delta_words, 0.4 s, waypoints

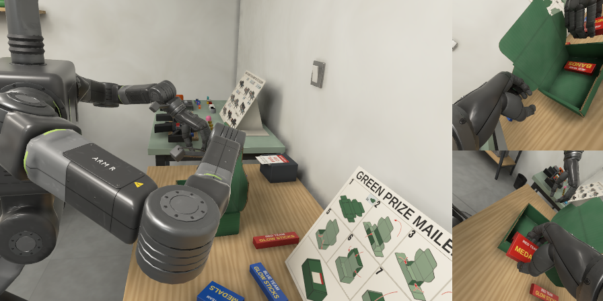R -35 418 739, -1 100 -1, -28 1 96, 50, tips 15 14 124, 21 79 126, 4 80 125, -13 80 122, -28 76 109. L -82 384 1024, 14 99 -3, -95 14 28, 22, tips 15 -29 124, 21 -65 125, 4 -65 125, -12 -65 121, -28 -67 109. Base. Camera 1325, 1 35 94, 100 -4 0

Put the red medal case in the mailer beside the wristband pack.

R left 13 down 7 away 142 cw 1 close 15t501518497i500489499m500495499r500497500l500500500 L away 1 open 1t500501499i500501500m500500500r500500500l500500500 B500500500
